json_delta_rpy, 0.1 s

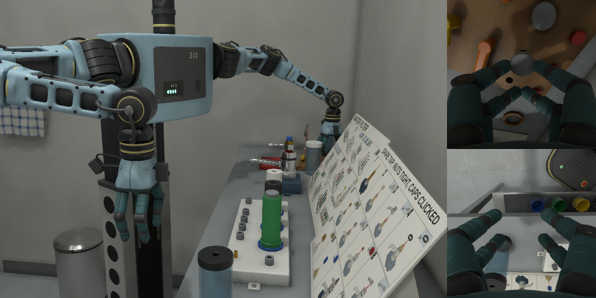R 350 -348 151, 0 0 -100, -50 87 0, 46, tips 19 -31 131, 19 31 131, -19 31 131, -19 -31 131. L 262 684 64, 0 0 -100, 68 73 0, 24, tips 19 21 130, 19 -19 131, -19 -7 127, -19 7 127. Base. Camera 881 -769 464, -61 76 -24, 78 63 0

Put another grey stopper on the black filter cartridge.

{"left": {"position": {"x": 2.7, "y": -9.1, "z": 22.2}, "grip": 0.08}}
